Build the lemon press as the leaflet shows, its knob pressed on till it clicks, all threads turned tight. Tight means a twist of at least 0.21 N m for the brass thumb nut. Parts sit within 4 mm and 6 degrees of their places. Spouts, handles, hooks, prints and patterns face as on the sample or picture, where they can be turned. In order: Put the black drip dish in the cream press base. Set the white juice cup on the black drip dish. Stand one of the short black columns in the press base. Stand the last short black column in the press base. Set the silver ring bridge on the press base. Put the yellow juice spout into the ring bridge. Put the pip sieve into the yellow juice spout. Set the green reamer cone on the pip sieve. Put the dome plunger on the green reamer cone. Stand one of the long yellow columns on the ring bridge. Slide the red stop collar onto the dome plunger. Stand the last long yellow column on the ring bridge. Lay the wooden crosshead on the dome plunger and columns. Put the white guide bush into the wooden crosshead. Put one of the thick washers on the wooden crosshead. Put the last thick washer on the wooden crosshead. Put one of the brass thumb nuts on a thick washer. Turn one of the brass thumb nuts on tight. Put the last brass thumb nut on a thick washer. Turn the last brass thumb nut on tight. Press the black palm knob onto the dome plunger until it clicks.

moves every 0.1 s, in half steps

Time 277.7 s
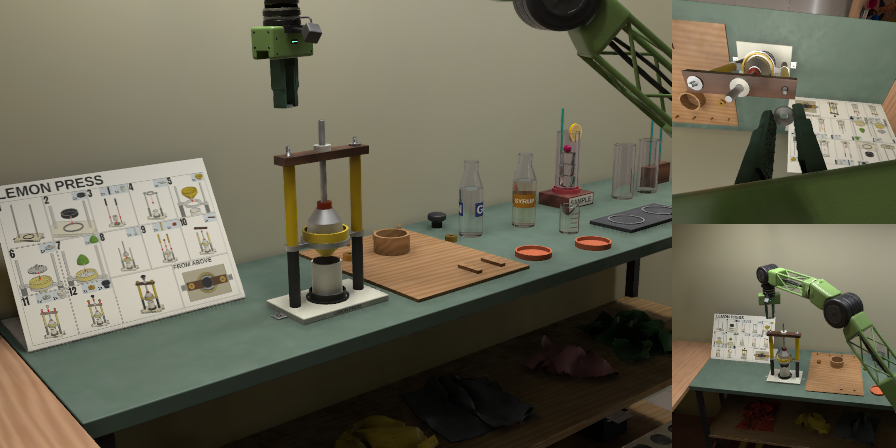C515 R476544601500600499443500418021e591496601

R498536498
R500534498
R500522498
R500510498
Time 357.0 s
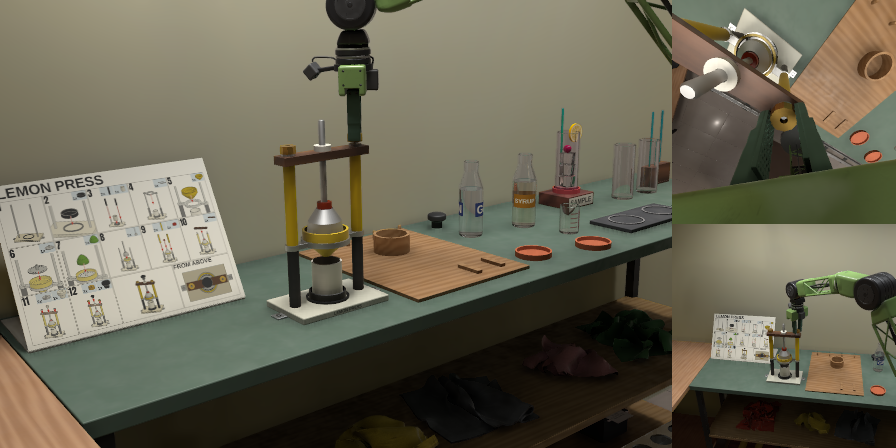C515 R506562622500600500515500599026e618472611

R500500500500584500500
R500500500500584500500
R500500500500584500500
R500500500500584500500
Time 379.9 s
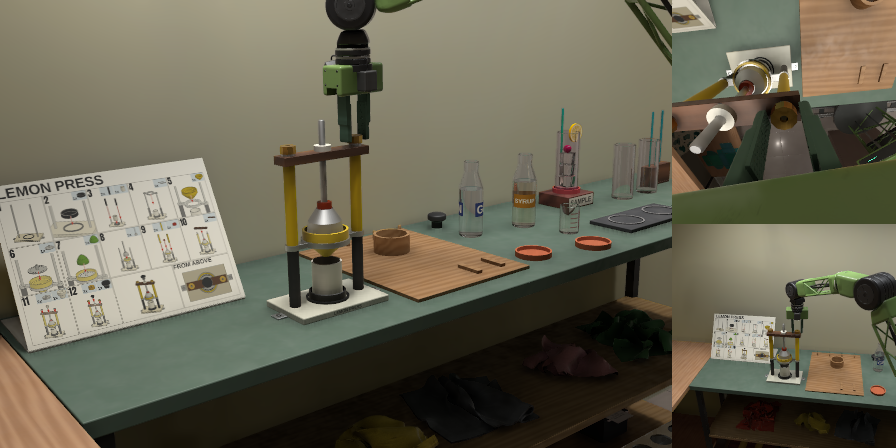C515 R506562622500600500566500575036e618472611

R500500500500418500500
R500500500500416500500
R500500500500416500500
R500500500500418500500
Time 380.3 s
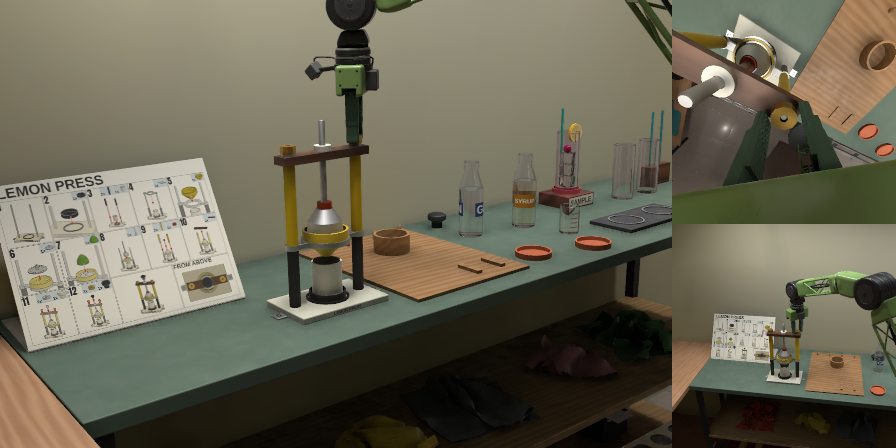C515 R506562622500600500510500599036e618472611

R500500500500418500500
R500500500500418500500
R500500500500418500500
R500500500500418500500
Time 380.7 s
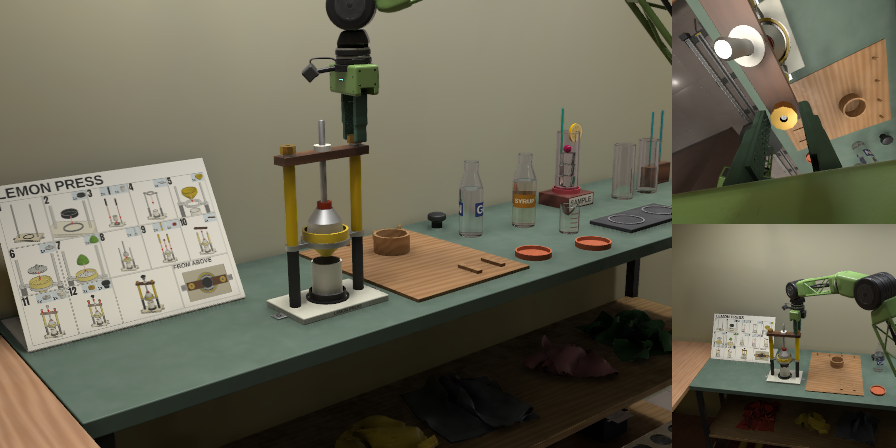C515 R506562622500600500452500588036e618472611

R500500500500418500500
R500500500500418500500
R500500500500418500500
R500500500500418500500
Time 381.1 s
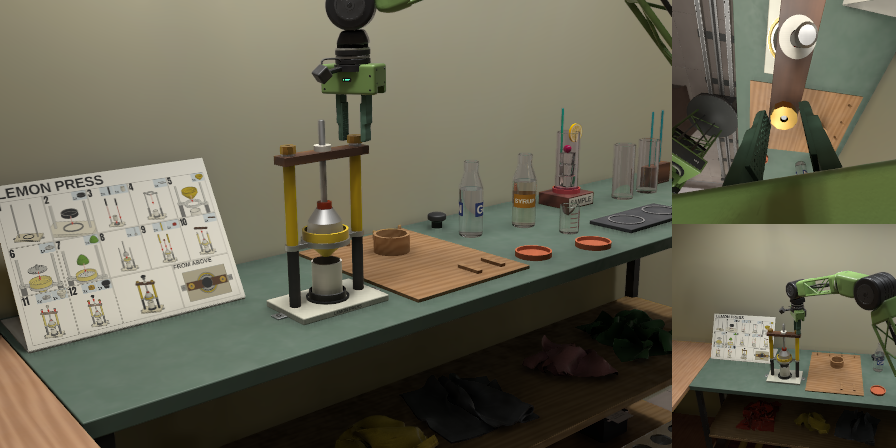C515 R506562622500600500410500544036e618472611

R500500500502418500500
R500500500502418500500
R500500500500418500500
R500500500500418500500
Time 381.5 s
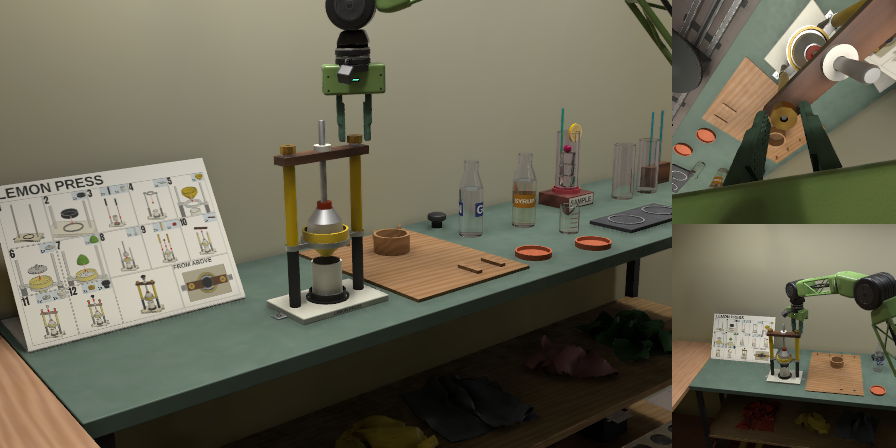C515 R506562622500600500400500493036e618472611

R500500500500418500500
R500500498500416500500
R498500500500418500500
R500500500500430500500
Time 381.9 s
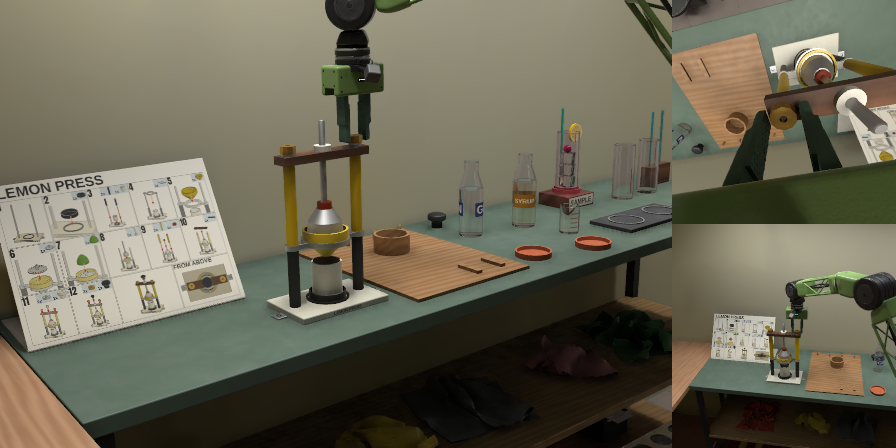C515 R506562622500600500427500432036e618472611

R500500500500446500500
R500500500500468500500
R500500500500488500500
hold
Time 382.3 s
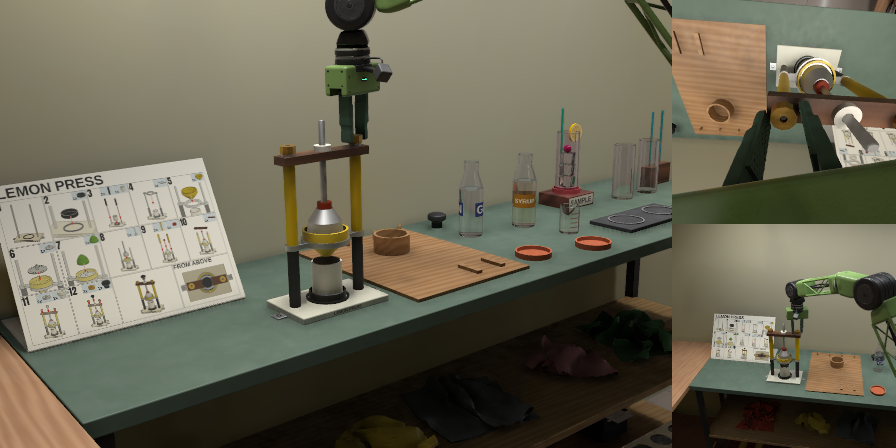C515 R506562622500600500442500419036e618472611

R500500500500500500482
hold
hold
hold
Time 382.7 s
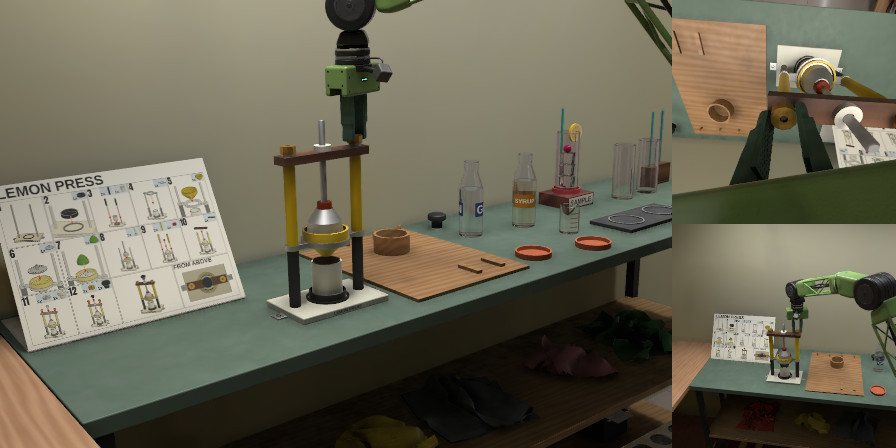C515 R506562622500600500442500419027e618472611

hold
hold
hold
R500500500500522500500
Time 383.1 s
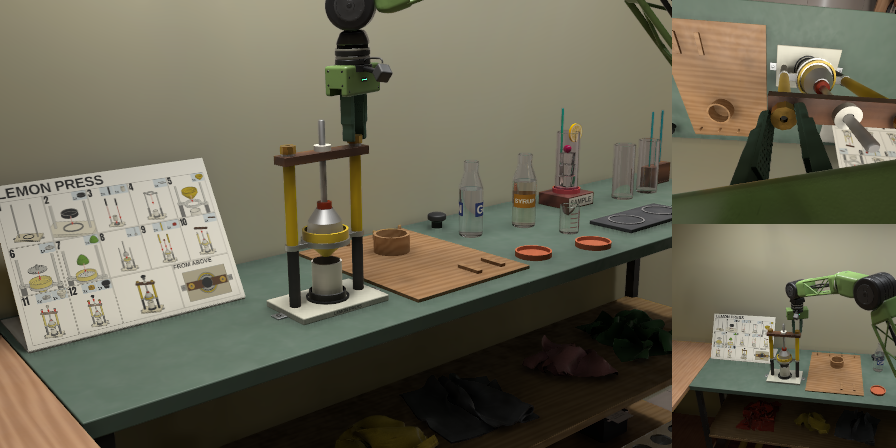C515 R506562622500600500441500420026e618472611

R500500500500556500500
R500498500500578500500
R500498500500584500500
R500498500500584500500
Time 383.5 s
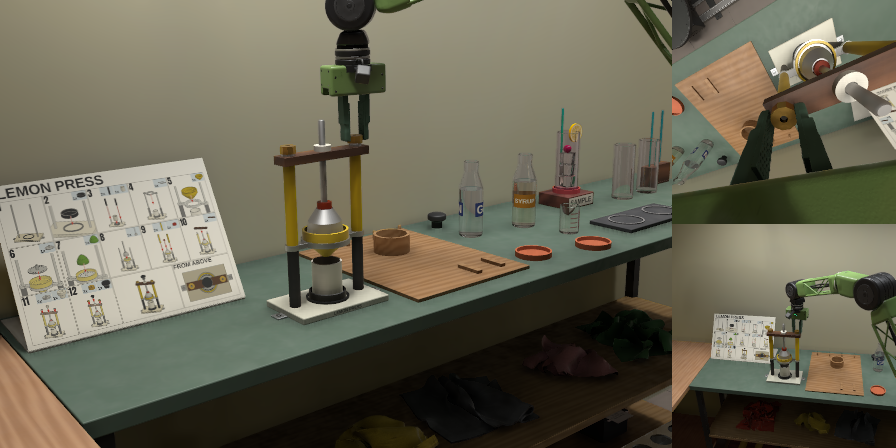C515 R506562622500600500407500463026e618472611

R500498500500584500500
R500498500500584500500
R500498500500584500500
R500498500500584500500
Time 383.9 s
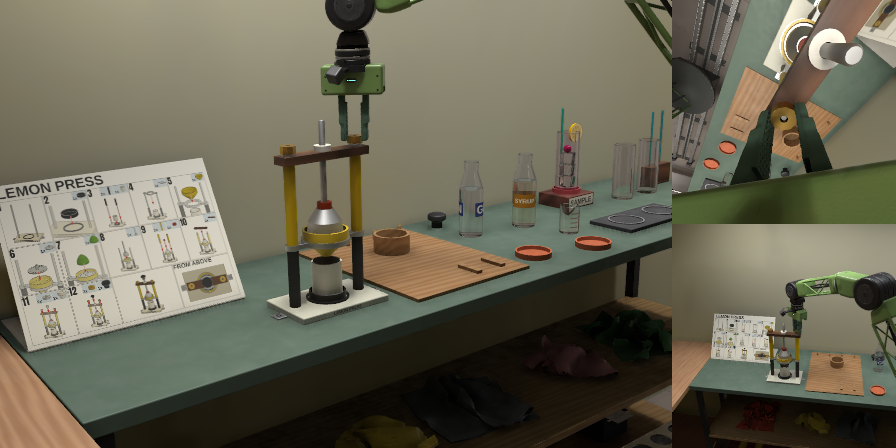C515 R506562622500600500403500524026e618472611

R500498500500584500500
R500498500500586500500
R500498500500586500500
R500498500500584500500
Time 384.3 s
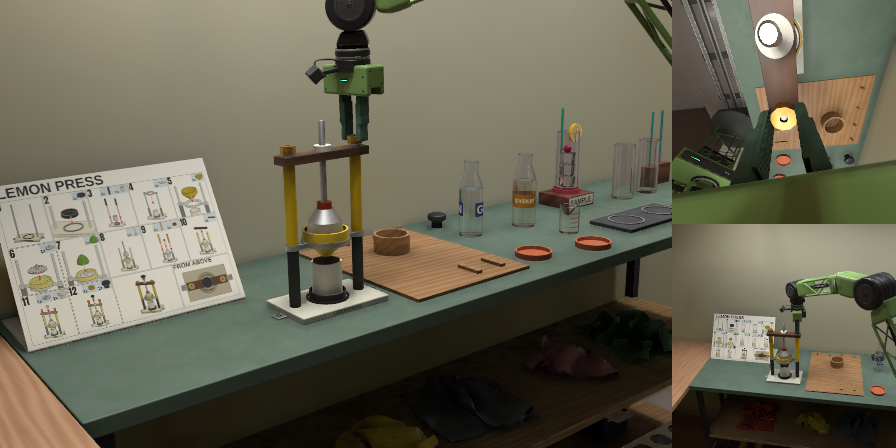C515 R506562622500600500436500577026e618472611

R498498500500584500500
R498498500500584500500
R498498500500584500500
R500498500500584500500
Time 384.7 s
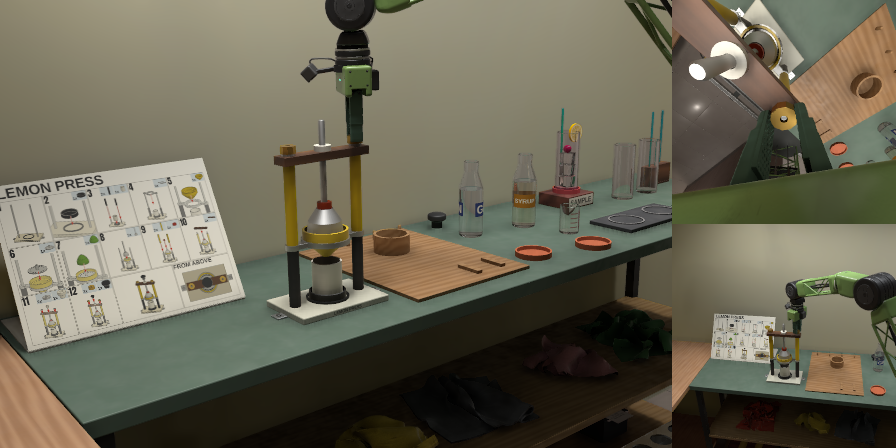C515 R506562622500600500492500600026e618472611

R500498500500586500500
R500498500500586500500
R498498500500584500500
R498498500500584500500
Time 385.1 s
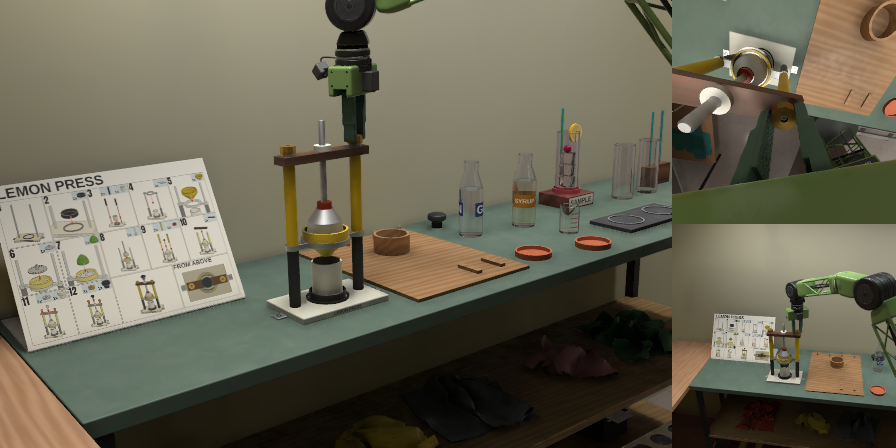C515 R506562622500600500552500585026e618472611

R498498500500584500500
R500498500500584500500
R500498500500584500500
R500498500500584500500
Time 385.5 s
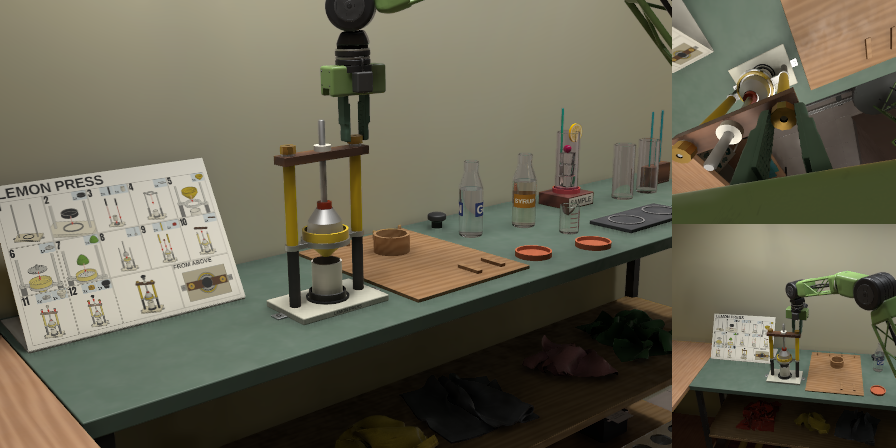C515 R506562622500600500592500539026e618472611

R500498500500586500500
R500498500500586500500
R500498500500584500500
R500498500500584500500
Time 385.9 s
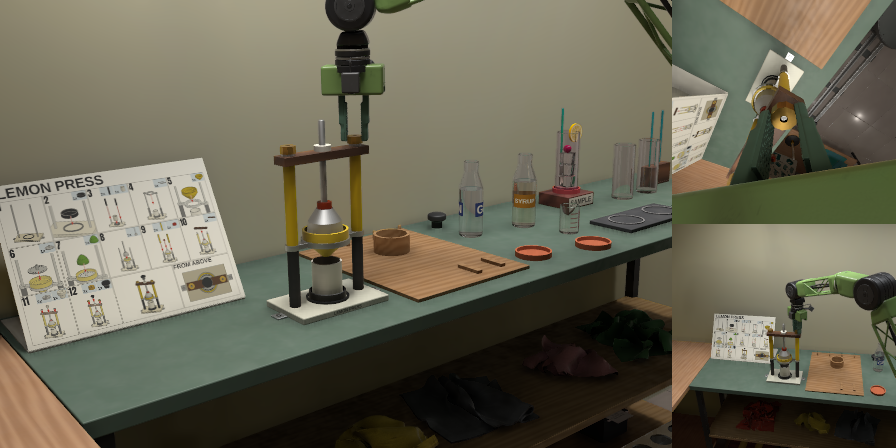C515 R506562622500600500597500478026e618472611

R500498500500584500500
R500498500500584500500
R500498500500584500500
R500498500500586500500
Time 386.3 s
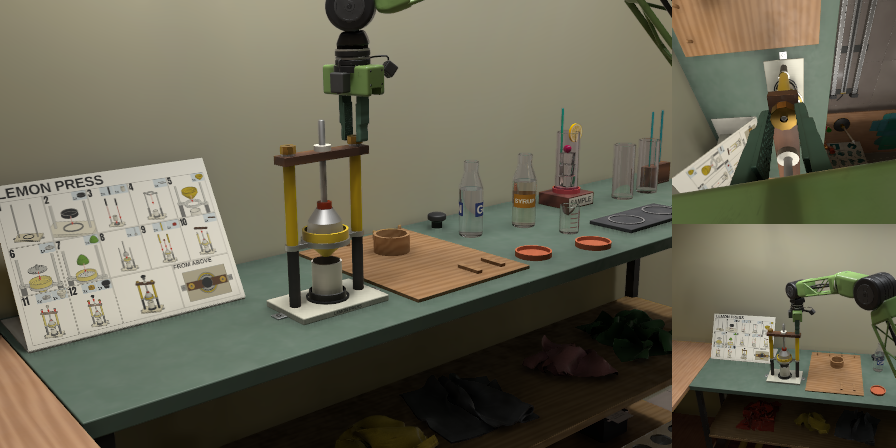C515 R506562622500600500566500425026e618472611

R500498500500586500500
R500498500500584500500
R500496500500568500500
R500496500500536500500
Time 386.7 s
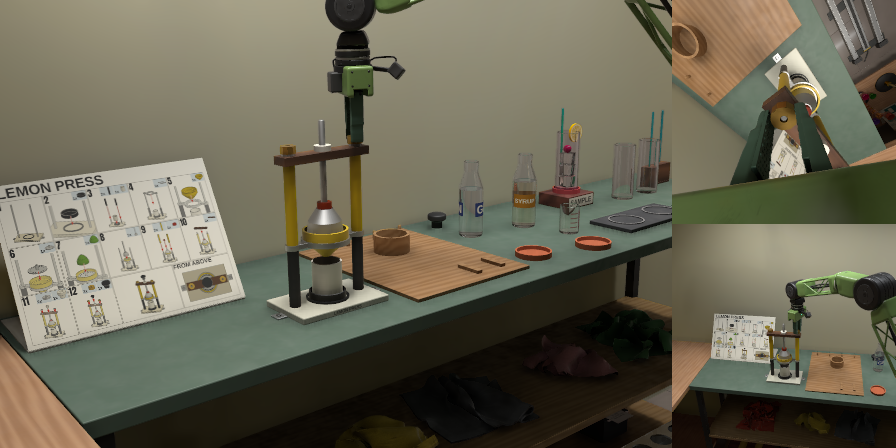C515 R506562622500600500518500402026e618472611

hold
hold
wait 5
R500494500500500500510
R500494500500500500509
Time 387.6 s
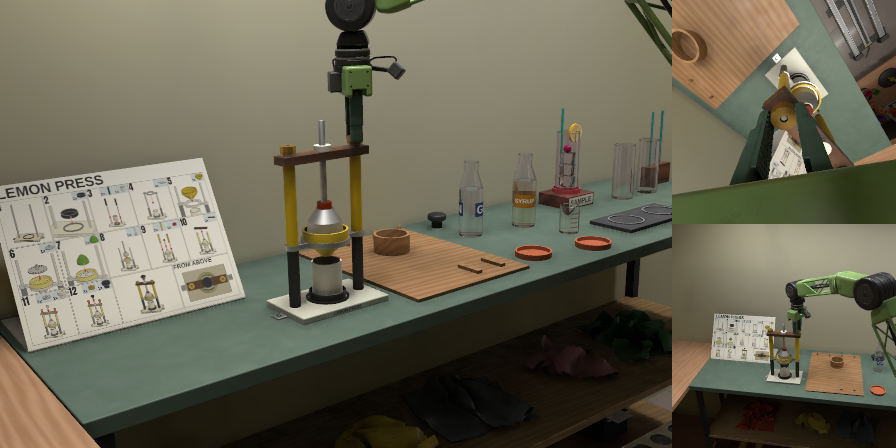C515 R506562622500600500517500401031e618472611

R500498500
hold
R500502500500486500500
R500500500500454500500
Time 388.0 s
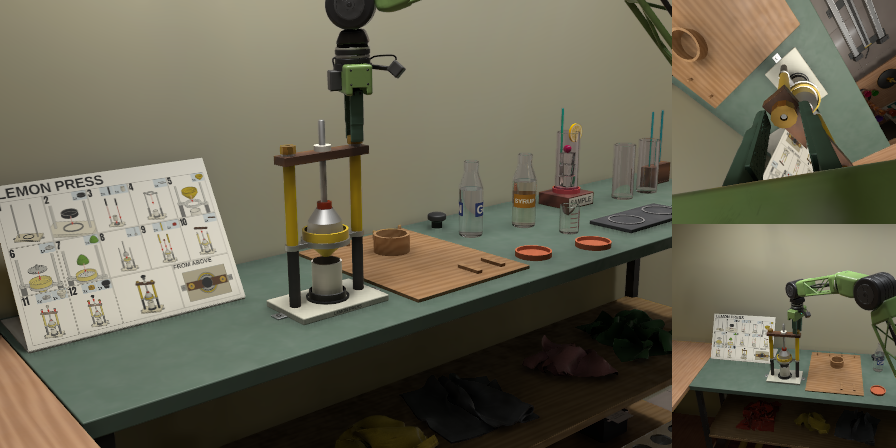C515 R506561622500600500521500402036e618472611

R500500500500428500500
R500500500500418500500
R500500500500418500500
R500500500500418500500
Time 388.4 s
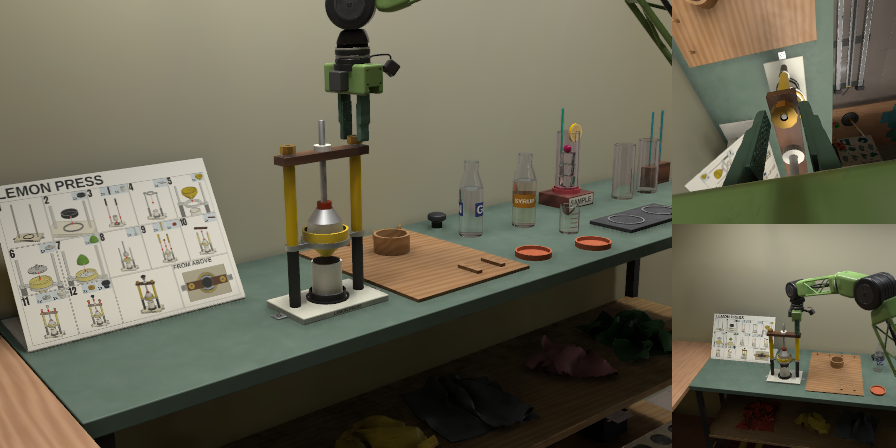C515 R506561622500600500570500428036e618472611

R500500500500418500500
R500500500500416500500
R500500500500416500500
R500500500500418500500
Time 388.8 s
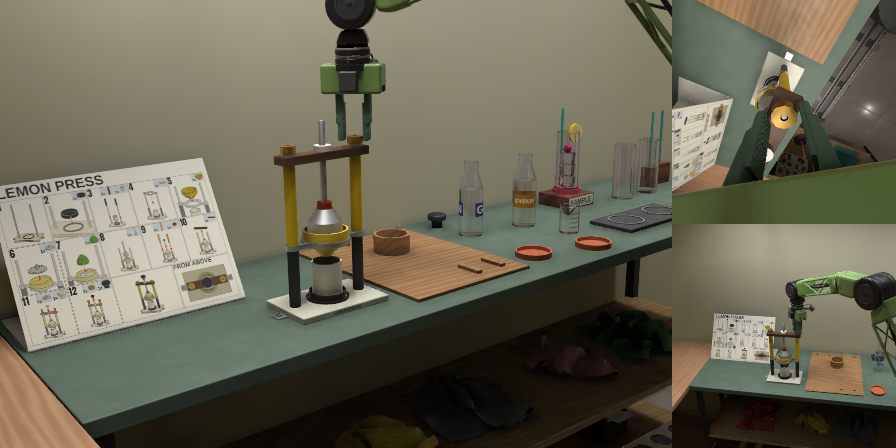C515 R506561622500600500598500482036e618472611

R500500500500418500500
R500500500500418500500
R500500500500418500500
R500500500500418500500
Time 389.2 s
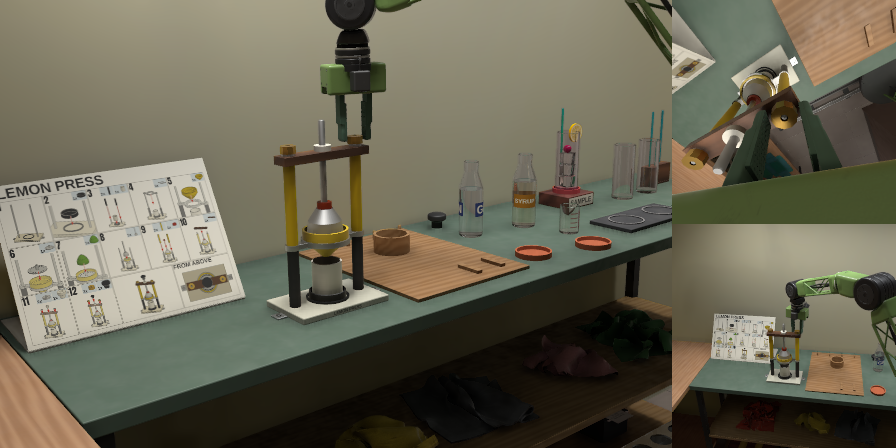C515 R506561622500600500591500541036e618472611

R500500500500418500500
R500500500500418500500
R500500500500418500500
R500500500500418500500
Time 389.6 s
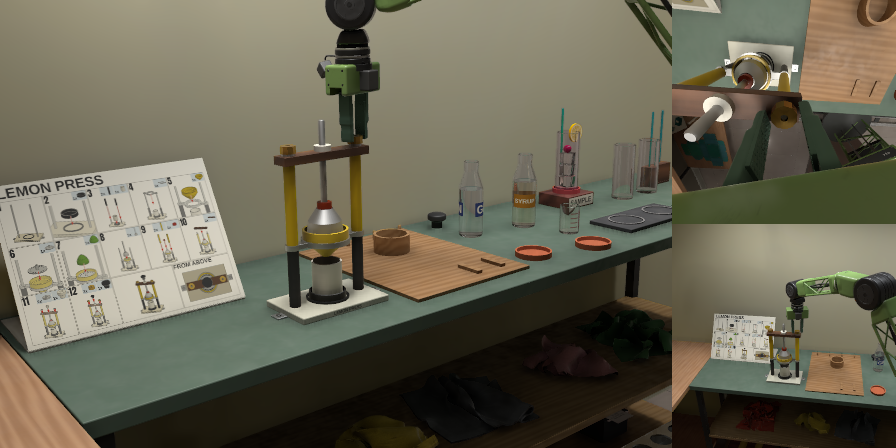C515 R506562622500600500551500586036e618472611

R500500500500418500500
R500500500500418500500
R500500500500418500500
R500500500500418500500
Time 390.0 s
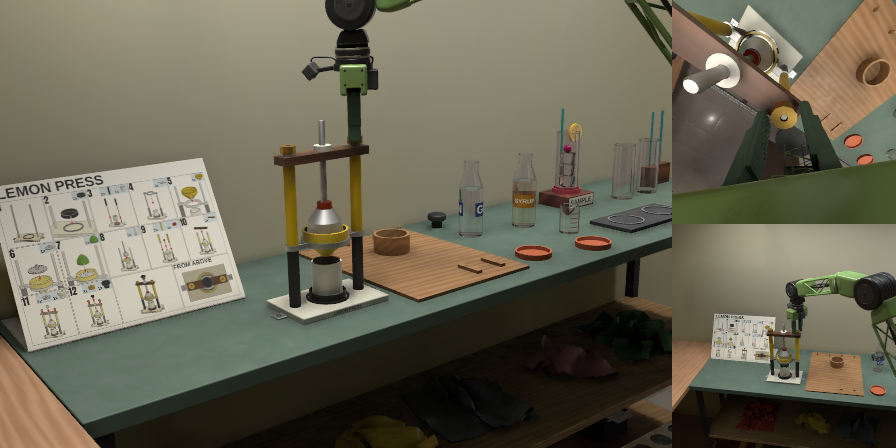C515 R506562622500600500493500600036e618472611

R500500500500418500500
R500500500500418500500
R500500500500418500500
R500500500500416500500
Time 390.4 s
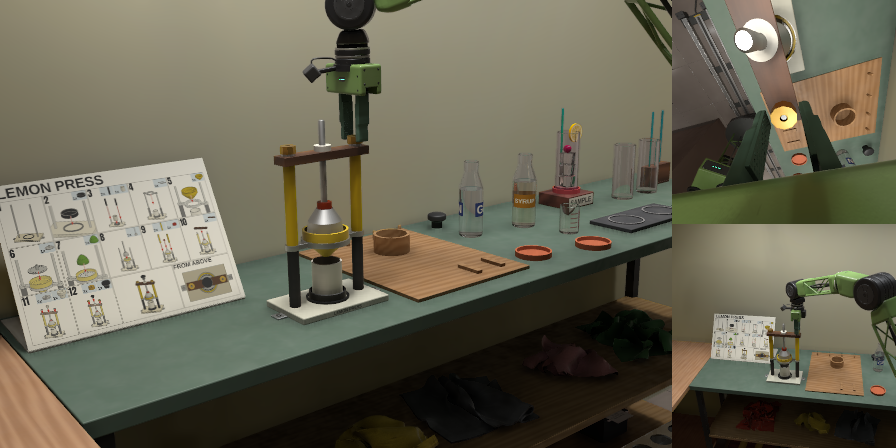C515 R506562622500600500438500578036e618472611

R500500500500416500500
R500500500500418500500
R500500500500418500500
R500500500500418500500
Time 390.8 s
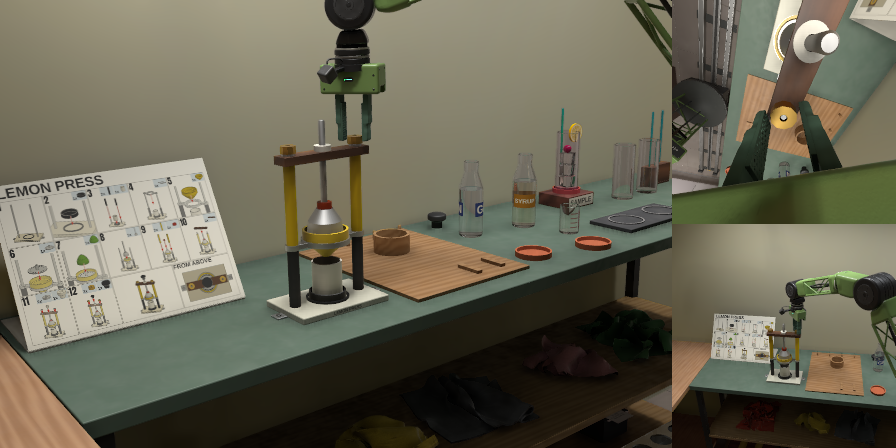C515 R506562622500600500404500528036e618472611

R500500500500418502500
R500500500500418502500
R500498500500418500500
R498500500500418500500
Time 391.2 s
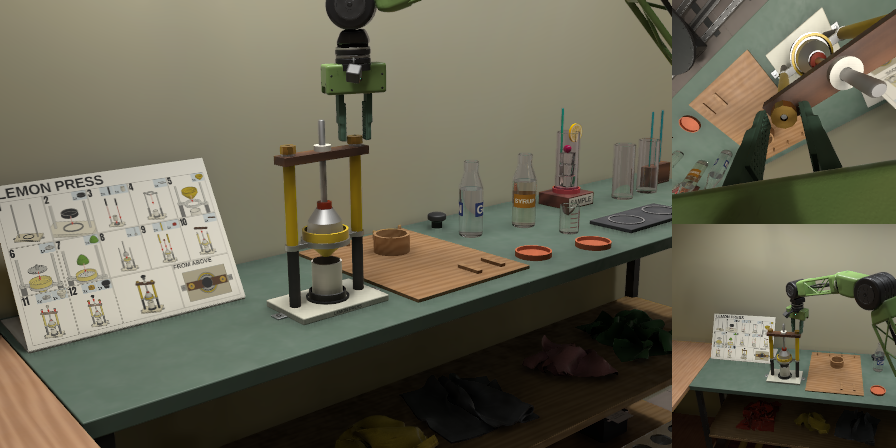C515 R506561622500600500405500468036e618472611

R500500500500418500500
R502500500500424500500
R500500500500440500500
R500502500500458500500
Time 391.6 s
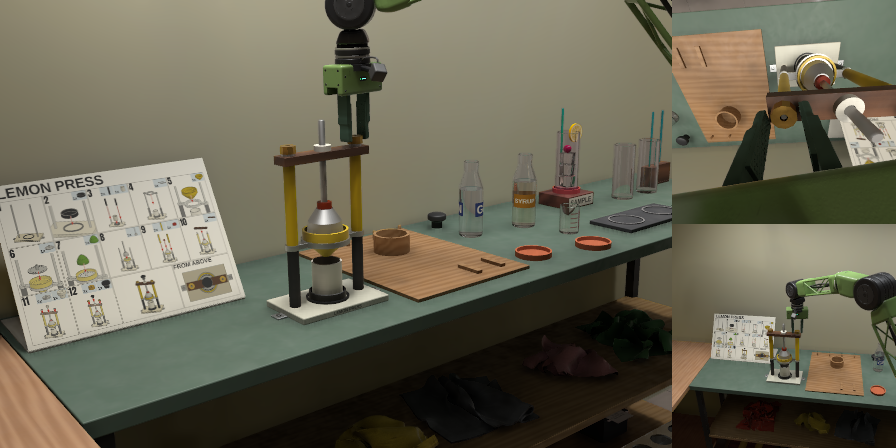C515 R506562622500600500435500424036e618472611

R500500500500480500500
R500500500
hold
R500500500500500500482
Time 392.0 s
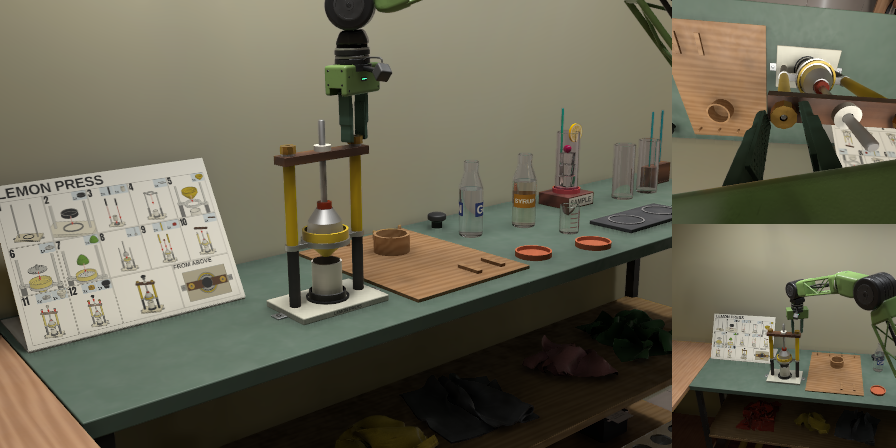C515 R506562622500600500442500418036e618472611

hold
hold
hold
hold
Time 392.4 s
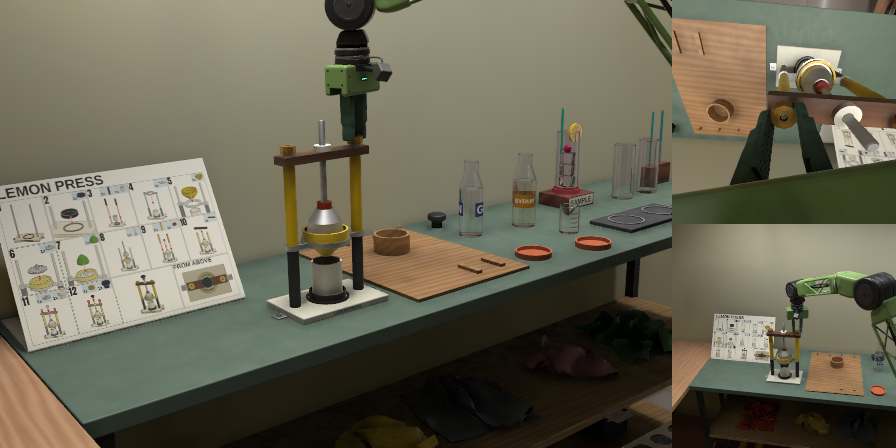C515 R506562622500600500442500418027e618472611

hold
R500500500500510500500
R500500500500542500500
R500500500500572500500
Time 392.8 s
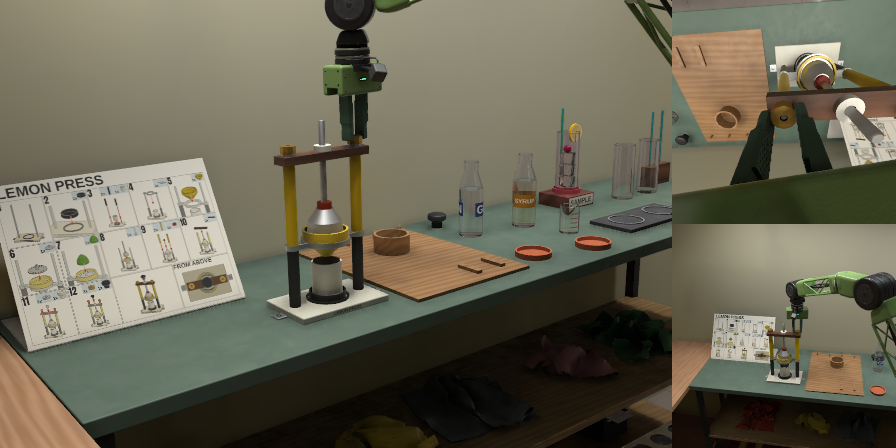C515 R506562622500600500427500432026e618472611

R500500500500584500500
R500500500500584500500
R500500500500584500500
R500500500500584500500
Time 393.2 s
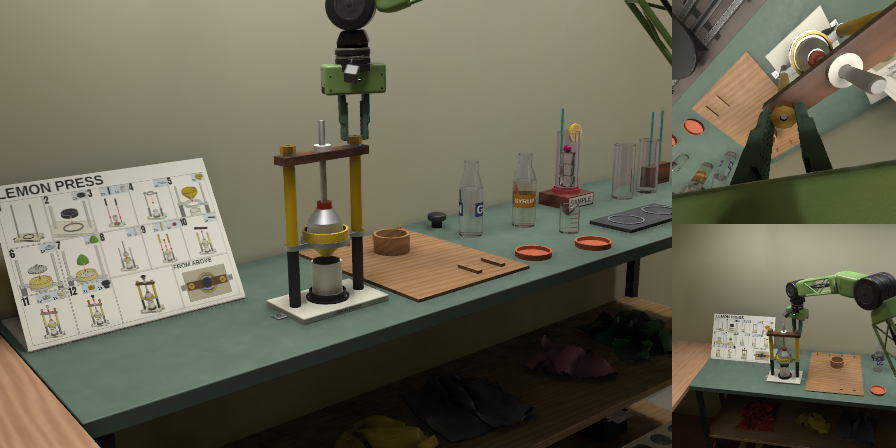C515 R506562622500600500401500487026e618472611

R500500500500586500500
R500500500500586500500
R498500500500586500500
R498500500500584500500
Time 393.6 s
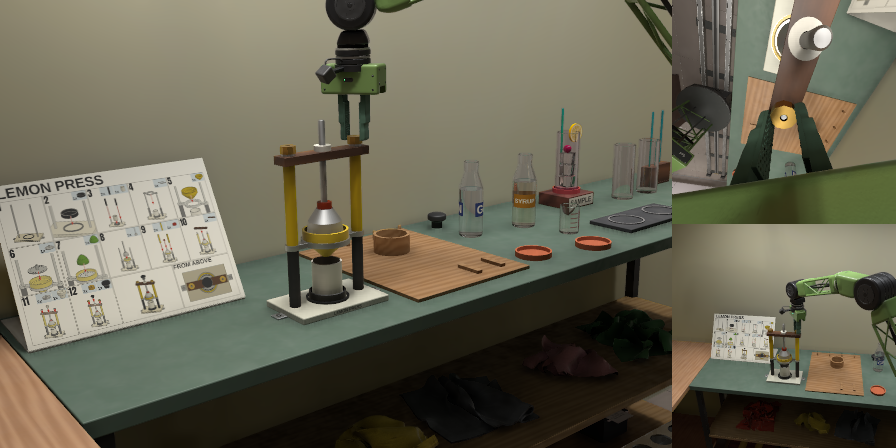C515 R506562622500600500412500548026e618472611

R498500500500584500500
R498500500500586500500
R498500500500586500500
R498500500500584500500
